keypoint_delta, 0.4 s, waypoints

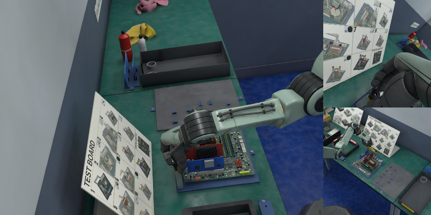R -65 881 858, -1 100 1, -48 -1 88, 30, tips 19 32 149, 31 80 150, 8 81 150, -14 48 79. Base. Camera 991, -8 61 79, 99 12 0

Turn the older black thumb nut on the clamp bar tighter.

R505471503504500497495500502t500500500i500500500m500499500r500500501 B500500500
